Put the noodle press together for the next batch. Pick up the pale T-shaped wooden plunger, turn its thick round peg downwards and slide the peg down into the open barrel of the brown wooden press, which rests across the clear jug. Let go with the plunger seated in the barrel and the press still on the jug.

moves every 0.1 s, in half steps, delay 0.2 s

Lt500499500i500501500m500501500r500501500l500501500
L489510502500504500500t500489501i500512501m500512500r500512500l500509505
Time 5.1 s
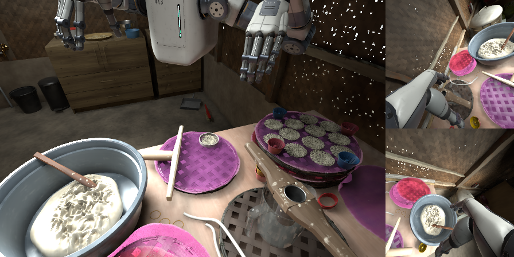C537 R446528372500600500457500410096t515488623i521606624m504606625r487607622l472604602e402501431 L532545369499600500544500590096t515512623i521394624m504394625r487393622l472396602e580543424

L475524504500510500500i500514501l500508504
L458542507500516500500t500486501i500513500m500512500r500512500
L441560510500522500500t500487500i500512500m500512500r500512500l501511503
L431570511500526500500t500487500i500511500m500512500r500512500l500512502
L429574512500530502500t500495500i500506500m500510500r500510500l500506501
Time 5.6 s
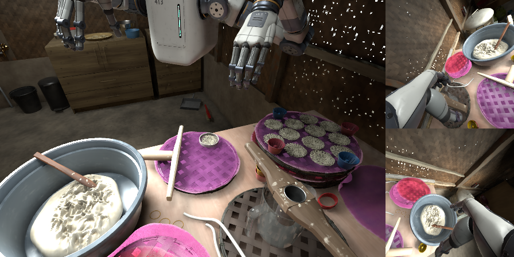C537 R446528372500600500457500410096t515488623i521606624m504606625r487607622l472604602e402501431 L526552370499600500552500585075t515498624i521410625m504407625r487407622l473407608e580544425

L431572513500532502500t500496500i500504500m500505500r500505500
L431574511498532502500t500494500i500503500m500501500l500500499
L431574511498532502500t501479497i500511499m500504499r500501500e502468474
L431576511500534502500t500494500i500504500m500503500e501444456
L444564509500532500500t500505500i500497500m500501500e497432445
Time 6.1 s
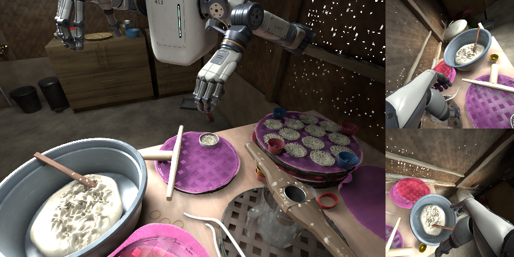C537 R446528372500600500456500410096t515488623i521606624m504606625r487607622l472604602e402501431 L507573373499600500574500567051t515486624i521421625m504419625r488419622l473416609e580544424

L462546506498524502500m500498500e491456458
L475536502498516502500e485510479
L475534502500516502500m500499500e481552493
L469540503500520502500
L463552504500528500500
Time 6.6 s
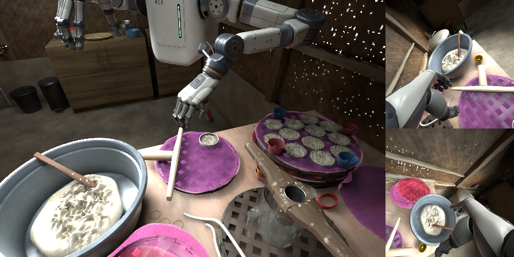C537 R446528372500600500457500410096t515488623i521606624m504606625r487607622l472604602e402501431 L495587375500600500588500548052t515486624i521420625m504419625r488419622l473417609e579533414

L458560507500534500500
L460560507500534500500
L466558506498534500500
L471556505498536500500
L477552504500536500500
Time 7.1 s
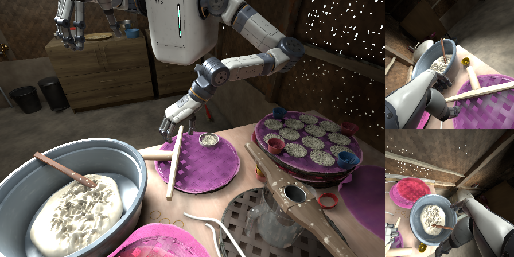C537 R446528372500600500457500410096t515488623i521606624m504606625r487607622l472604602e402501431 L485602377500600501598500521052t515487624i521420625m504419625r488419622l473417609e569552411

L481550503500536502500
L486546502500532502500
L489538502500528500500
L496528501500524500500
L498518500500518500500
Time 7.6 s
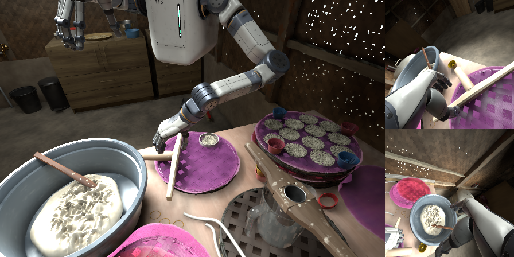C537 R446528372500600500457500410096t515488623i521606624m504606625r487607622l472604602e402501431 L479616378500600501599500489052t515487624i521420625m504419625r488419622l473417609e559561408

L500512500500512500500
hold
L500502500
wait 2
L502518500t500495500i500505500m500505500r500505500l499506500
L504538501500498500500
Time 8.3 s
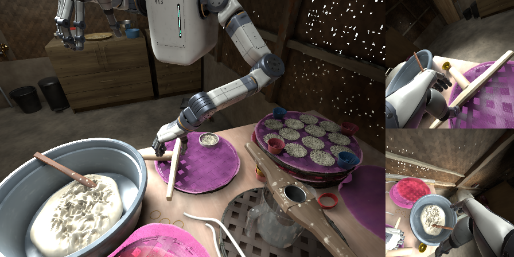C537 R446528372500600500457500410096t515488623i521606624m504606625r487607622l472604602e402501431 L479620378500600500597500477052t515487624i521420625m504419625r488419622l473417609e555563407

L506552501t500499500i500501500m500501500l500504500
L504556501t500489499i500505500m500502500
L502548502t500498500i500501500
L500534502t501488498i500507499m500504499
L500518500t500504500i500499500m500501500
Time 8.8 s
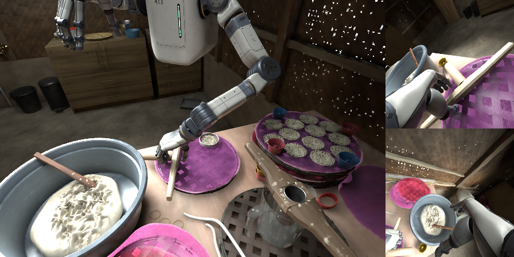C537 R446528372500600500457500410096t515488623i521606624m504606625r487607622l472604602e402501431 L480632378500600501598500478040t515479624i521425625m504424625r488424622l473422609e552567409

hold
Lm500499501
hold
Lt500494501i500507500m500507500r500507500
Lt502480501i501509501r499510501
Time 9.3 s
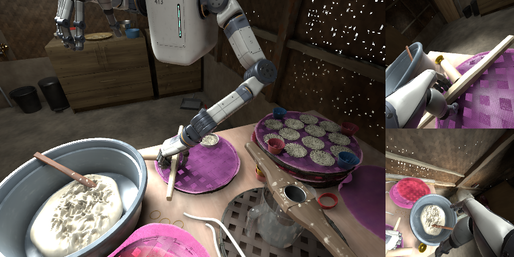C537 R446528372500600500457500410096t515488623i521606624m504606625r487607622l472604602e402501431 L480635378500600500598500478041t515481624i521425625m504425625r488424622l473422609e551568410

Lt504471496i501518496m500506500r499510501
Lt505468492i500518495r500511500
Lt506463483i500518494r501510499
Lt505462481
Lt504462480r501512497
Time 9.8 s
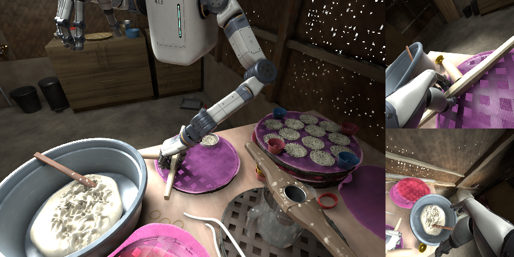C537 R446528372500600500457500410096t515488623i521606624m504606625r487607622l472604602e402501431 L480635378500600500598500478019t517465625i523432626m504432626r487436623l472422609e551568410

Lt503464481m500502499
Li497521493m500504498
Lm500505498
hold
hold
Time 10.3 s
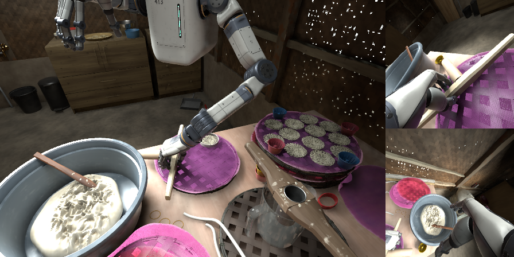C537 R446528372500600500457500410096t515488623i521606624m504606625r487607622l472604602e402501431 L480635378500600500598500478017t519463624i525430626m504432625r487437624l472422609e551568410

L502486500
L504470501
L510450502
L514432502498500498500
L516422499492504488500
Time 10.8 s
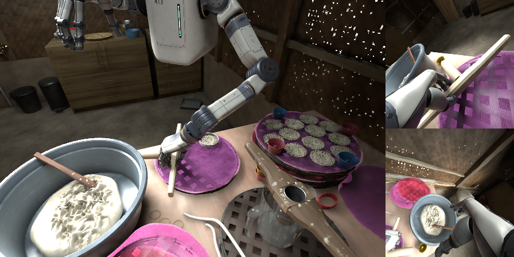C537 R446528372500600500457500410096t515488623i521606624m504606625r487607622l472604602e402501431 L481631378500600500598500478017t520463624i524429626m504433625r487438623l472422609e553566410

L517420493485510479500
L520418487484514473500
L525420484483514471500
L528420478483514471500
L531422475482514473500
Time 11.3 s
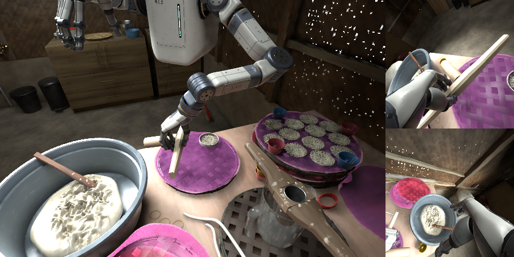C537 R446528372500600500457500410096t515488623i521606624m504606625r487607622l472604602e402501431 L487607376519597486593478471017t520462624i524429626m504433625r487439623l472422609e558555403

L533422471482514473500
L538424468483514471500
L541426464483514471500
L541430460482514473500
L544434459482514473500
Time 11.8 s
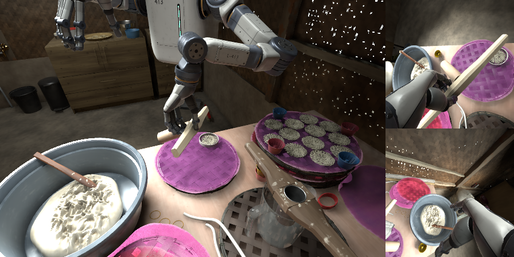C537 R446528372500600500457500410096t515488623i521606624m504606625r487607622l472604602e402501431 L497587368539586467580451466017t520462624i524428626m504433625r487439623l472422609e556548396

L546436455483514471500e502446478
L549440451483512471500e509438481
L553442450482512473500e510444490
L555448449482514473500e513462498
L556454447481514470500e512476502
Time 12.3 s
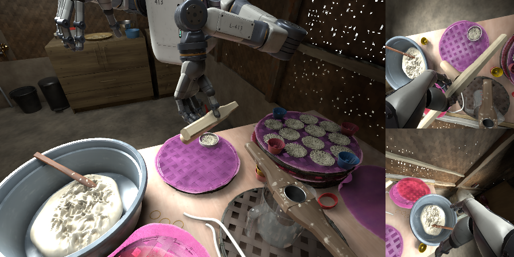C537 R446528372500600500456500410096t515488623i521606624m504606625r487607622l472604602e402501431 L510569354554566448559426468017t521462624i524428626m504433625r487439623l472422609e556536390

L556460445481514470500e511482504
L560464443483514471500
L562472444482514473500
L563478442480514472500
L565486442480514472500
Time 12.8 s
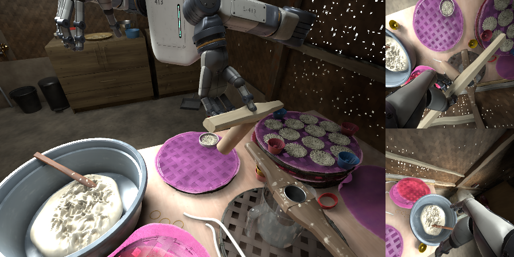C537 R446528372500600500457500410096t515488623i521606624m504606625r487607622l472604602e402501431 L527557339560540431533409476017t521462624i524428626m504433625r487439623l472422609e560528391

L565492442482514473500
L557498449484512475500
L550504456485510479500
L538506468491508484500
L526506478494506489500
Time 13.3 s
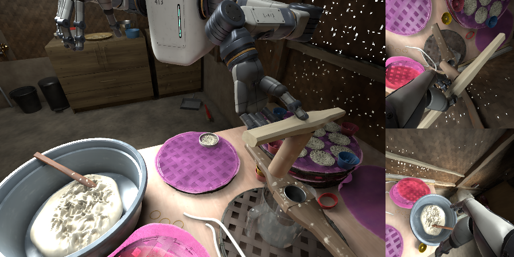C537 R446528372500600500457500410096t515488623i521606624m504606625r487607622l472604602e402501431 L544553323558512419507401490017t521462624i524428626m504433625r487439623l472422609e566527396

L514504488
hold
hold
hold
hold
L500516502
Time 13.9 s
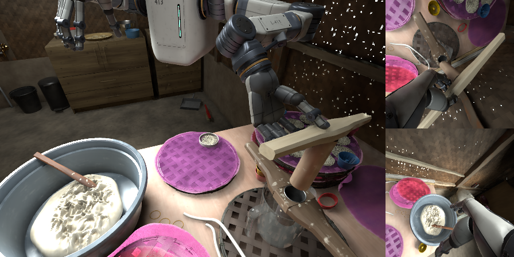C537 R446528372500600500457500410096t515488623i521606624m504606625r487607622l472604602e402501431 L549554318556505417500400494017t521462624i524428626m504433625r487439623l472422609e568527398

L502532502
L504530503
L502522502502502498500
L500514500
L500510500500500500500
